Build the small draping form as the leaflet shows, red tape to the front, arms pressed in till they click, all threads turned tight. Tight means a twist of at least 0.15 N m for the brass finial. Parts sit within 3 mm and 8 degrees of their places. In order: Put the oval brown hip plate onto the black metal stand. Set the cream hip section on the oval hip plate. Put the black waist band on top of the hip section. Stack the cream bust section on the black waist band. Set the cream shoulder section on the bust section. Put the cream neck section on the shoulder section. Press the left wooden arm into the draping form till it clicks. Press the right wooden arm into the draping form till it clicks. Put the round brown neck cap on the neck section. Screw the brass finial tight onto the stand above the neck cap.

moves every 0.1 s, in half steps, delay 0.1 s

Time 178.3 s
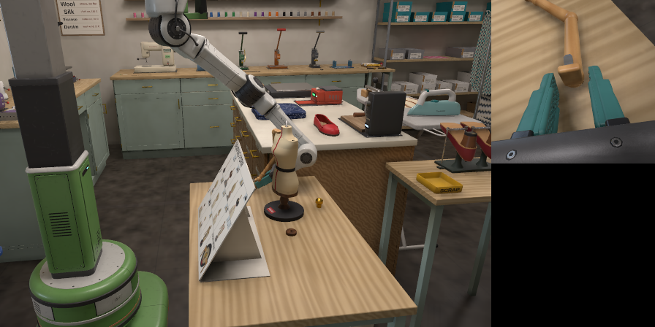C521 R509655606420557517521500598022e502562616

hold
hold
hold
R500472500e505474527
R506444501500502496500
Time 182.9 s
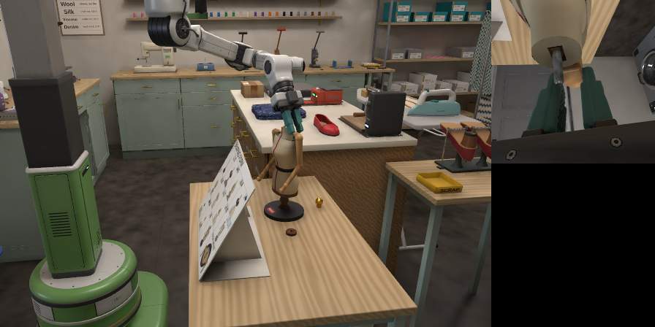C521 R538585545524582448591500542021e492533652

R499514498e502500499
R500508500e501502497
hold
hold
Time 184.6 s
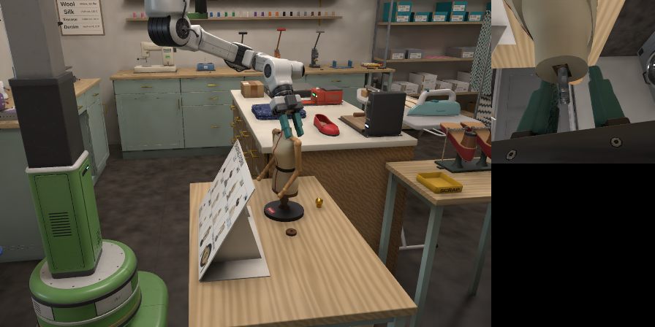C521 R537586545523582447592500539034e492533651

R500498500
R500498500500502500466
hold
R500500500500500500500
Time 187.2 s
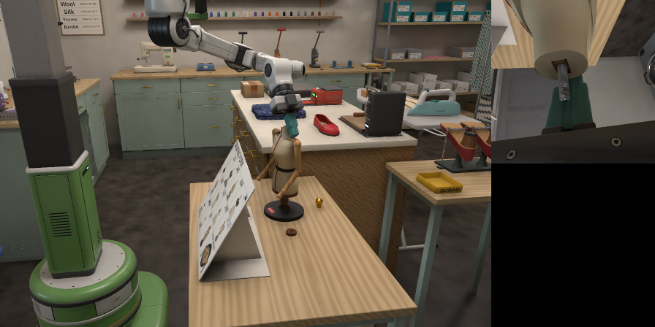C521 R537586544522582447592500539003e492533651

hold
hold
hold
hold
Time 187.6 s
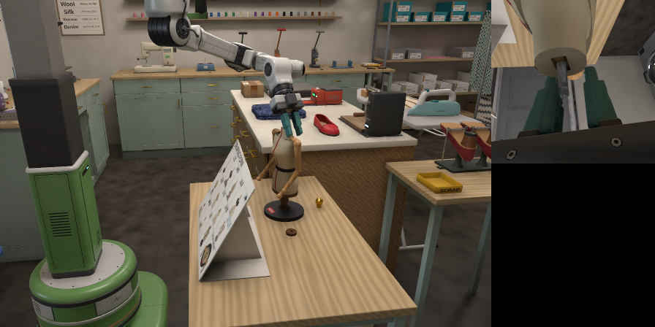C521 R537586545522582447592500539039e492533651

hold
R499502498
R499510498
R500516500e500502500
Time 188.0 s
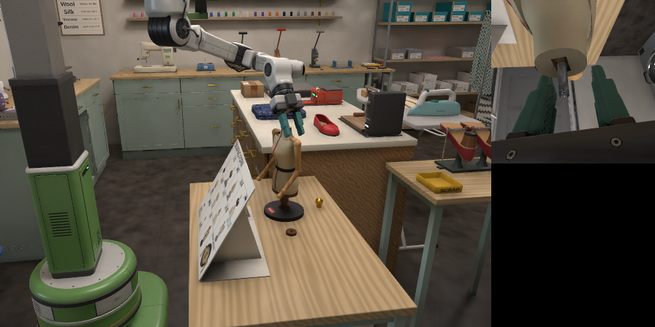C521 R537587544522582447592500539039e492534651

R498512501
hold
R500500500
R500500500500500500461
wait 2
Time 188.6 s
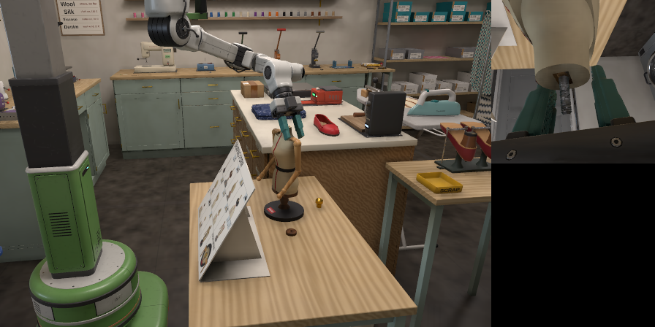C521 R537589545522582447592500539039e492534651

hold
hold
hold
hold
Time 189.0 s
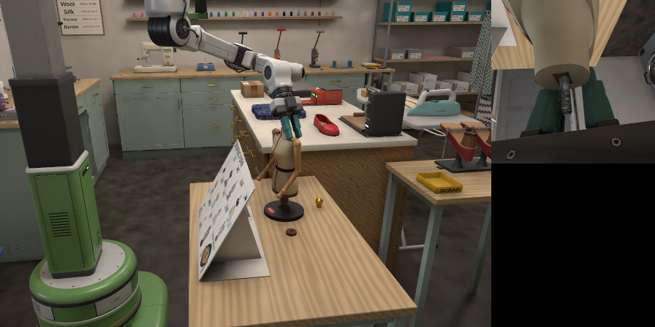C521 R537589545522582447592500539021e492534651

hold
R500500500500500500519
hold
hold
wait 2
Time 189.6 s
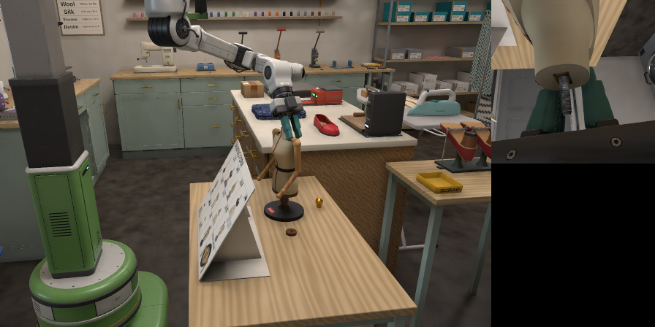C521 R537589545522582447592500539031e492534651

hold
R500498500
hold
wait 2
R496476509
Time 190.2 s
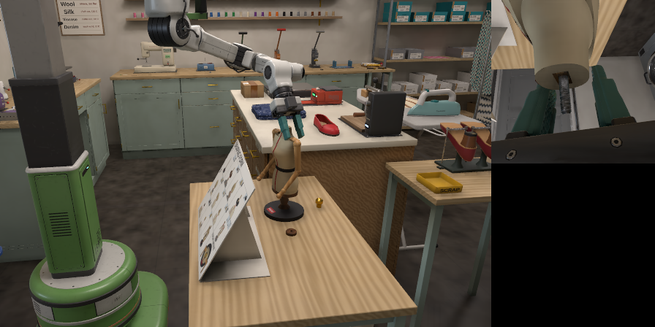C521 R537588545522582447592500539040e492534651

R494452518
R505438516507506503500
R525442506515512505509
R550474483520520506500
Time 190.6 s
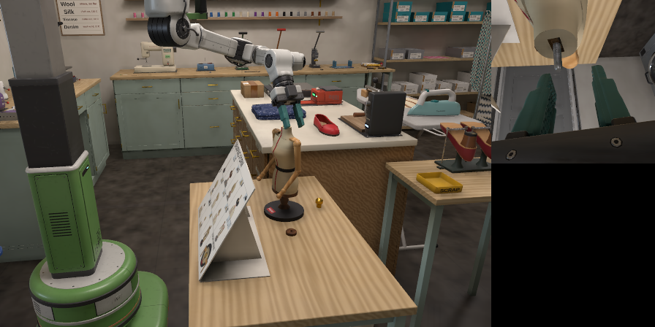C521 R540576547517586452594499533040e495525652

R571512463526524507517e591464420
R584534453529526508500e597474395
R585536452529528505526e590478383
R580542450531530504500
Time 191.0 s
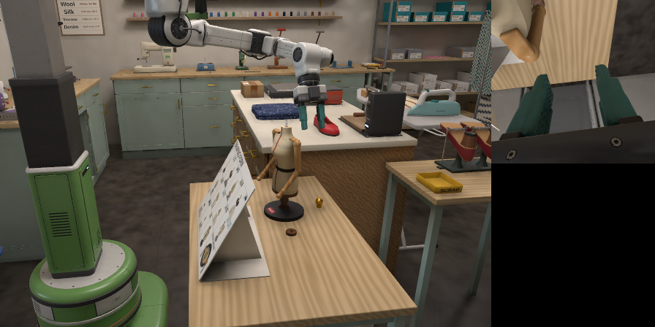C521 R558583537504595469599500513060e514519631

R571550451534530502516
R550568455539534499500
R522584460545538496500
R488592470542536495500e523510386
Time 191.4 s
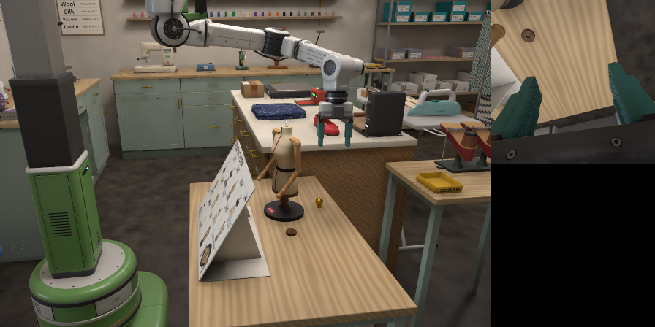C521 R566596529499600493600500490072e526519602

R462592481538534493500e512514410
R447590491534530491500e503522432
R438586491530528491500e500522436
R438584491529528489500e496526437
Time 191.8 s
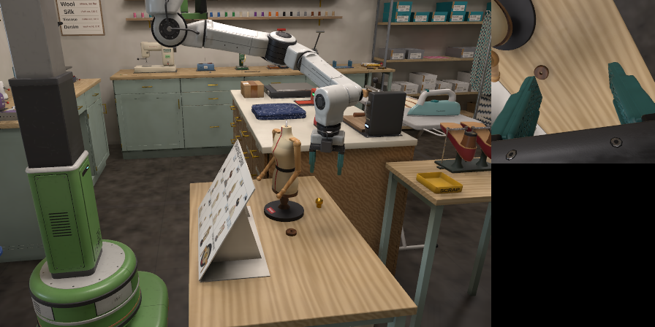C521 R555617525507598521594500465072e528523586

R438584491528528488500e492536430
R437582490527526486500e487538426
R441580489525526487500e482540422
R446572489522524486500
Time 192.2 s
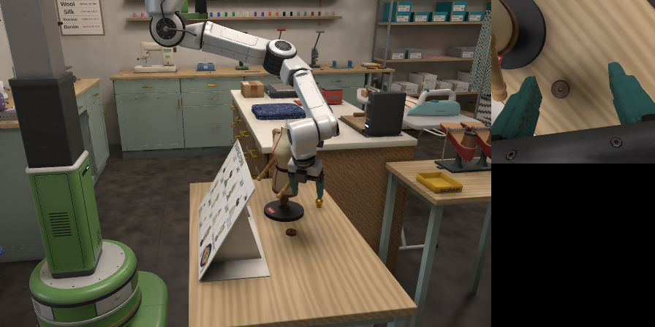C521 R543633523520592535586500449072e525531570

R453562492520520487500
R465546493515516490500
R475532494510510494500
R489516497504506495500
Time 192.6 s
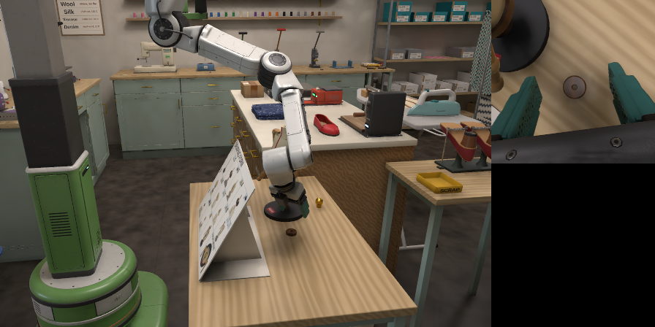C521 R535644522532585542579500439072e520538559

hold
R500500500500500500500
hold
hold
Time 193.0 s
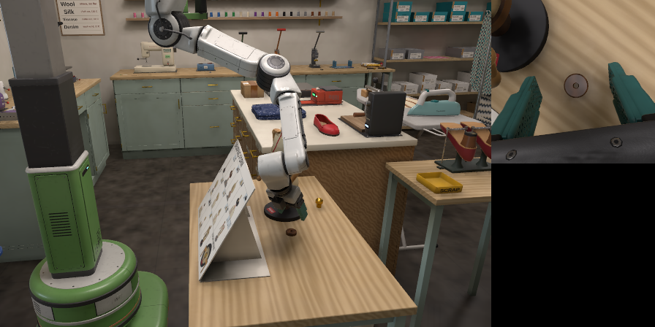C521 R535644522533585542579500439072e520539558

R500520504500500500490
R501544509500500500481
R501560509e479536489
R503560508e477536486
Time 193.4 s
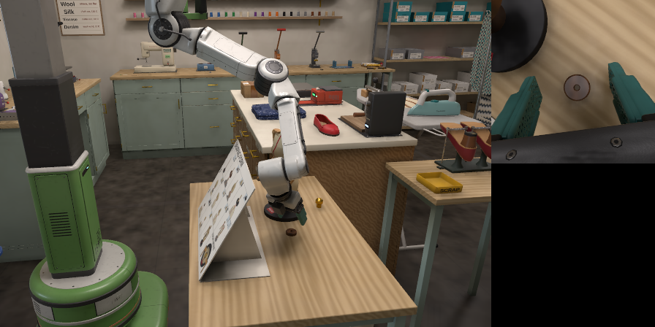C521 R536654523533585542579500439062e517544557

R503548505
R501532502
R500516500
hold
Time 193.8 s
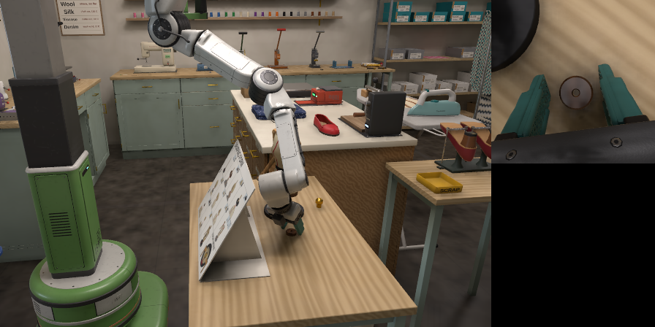C521 R536660524533585542579500439053e513549555

hold
R499500498500500500460
R500500500500500500460
R498498501500500500460
R500498500
R500500500500500500460
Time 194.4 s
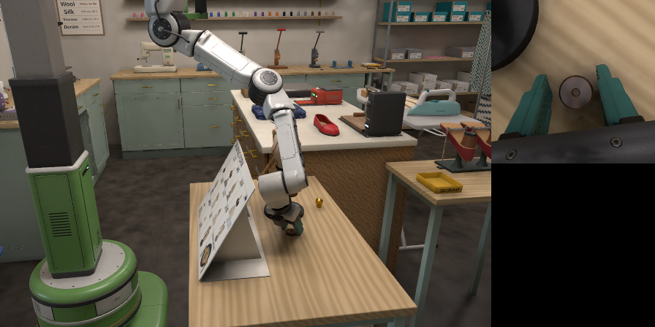C521 R536660524533585542579500439040e513549555

R500500500500500500461
hold
hold
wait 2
R498476501
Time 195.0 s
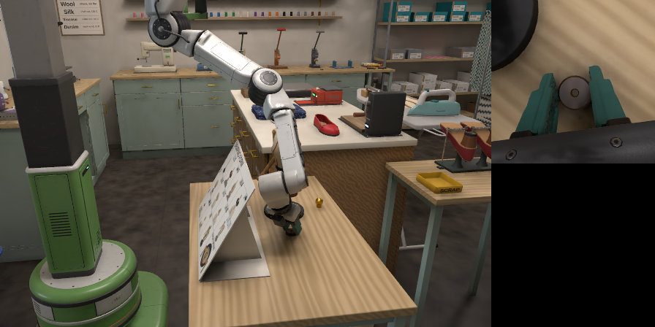C521 R536660524533585542579500439035e513549555

R498454501
R502450499
R499462498
R500476500
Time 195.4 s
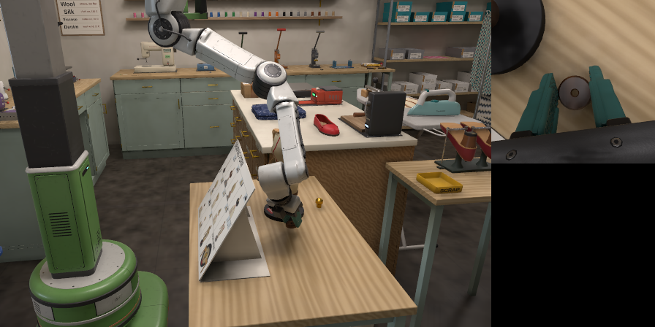C521 R536651524533585542579500439035e518543558

hold
hold
hold
B500496500
B500486500
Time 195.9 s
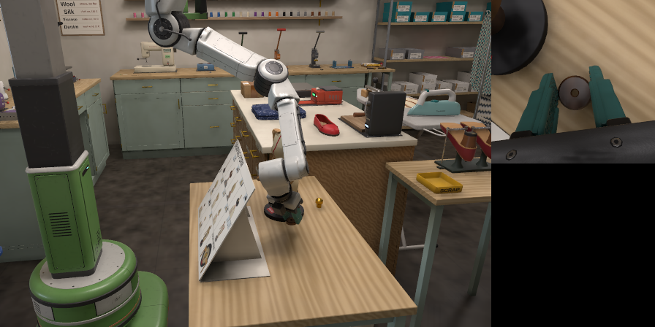C521 R536650524533585542579500439035e518543558

B500474500
B499465500
B499463500
B500468500
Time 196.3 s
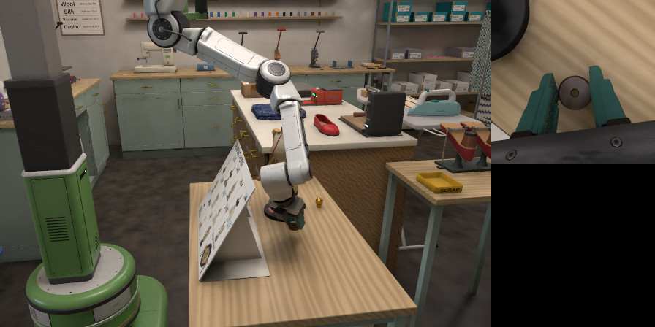C521 R537650511533585542579500439035e520543544

B500479500
hold
hold
hold
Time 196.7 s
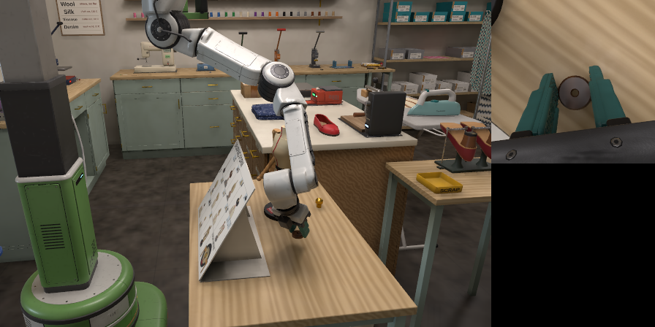C521 R538650504533585542579500439035e520543539

hold
hold
hold
R498474508500504500500
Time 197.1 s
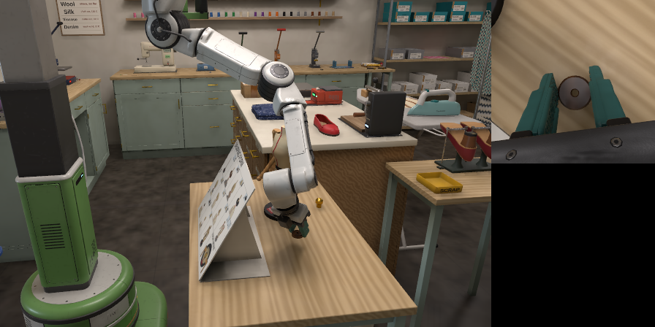C521 R538650504533585542579500439035e521543539

R496446519500508500500
R493422530500512500500
R492408536500516500500e536420550
R491398539501518502500e533408550
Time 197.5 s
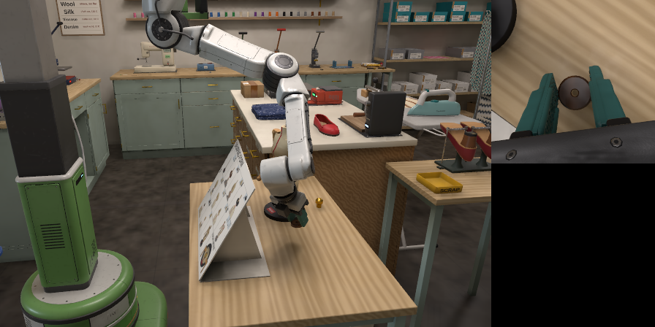C521 R537635510537585538573499432035e527530548

R492394540501516502500e526408550
R492396540503516501500e519410549
R491396539502516499500e514408553
R491396539500516500500e506408551
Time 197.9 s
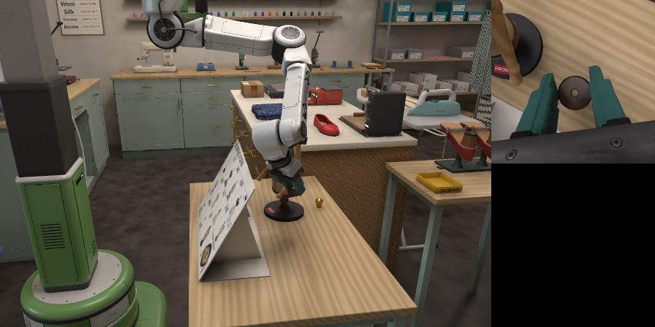C521 R536615517541585534565500424035e532510559

R493396538500516500500
R493396538501518502500
R492398540503518501500
R491400546502516499500e478402559
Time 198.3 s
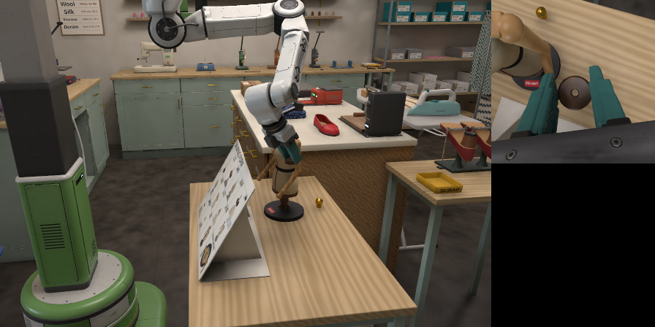C521 R534593525544585529554500416035e530490571

R488406550500516500500e469416576
R486422556501518502500e467452598
R487442558500516500500e466482608
R490464551500512500500e469490583
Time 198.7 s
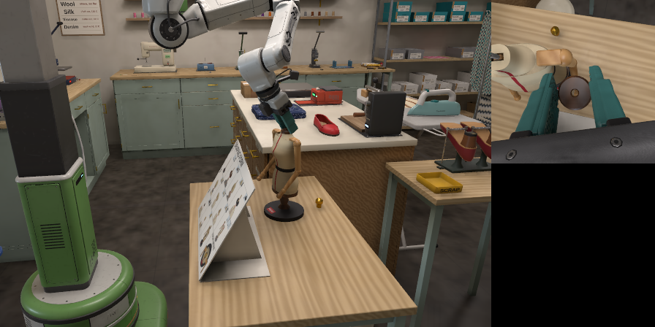C521 R531573538548585522542500409035e523478591

R491486539500508500500
R497496521
hold
hold
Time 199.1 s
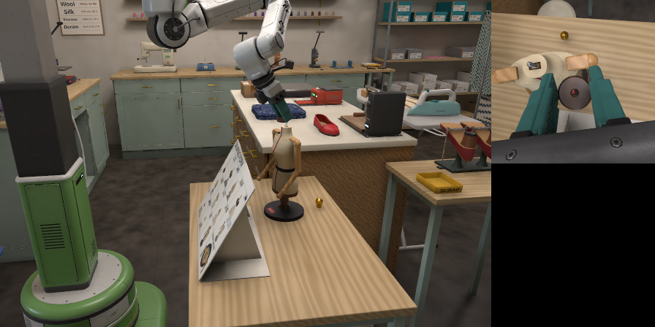C521 R530571543549585520538500408035e520476598

hold
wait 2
Re501526513
Re502552529
R500500500e501566535
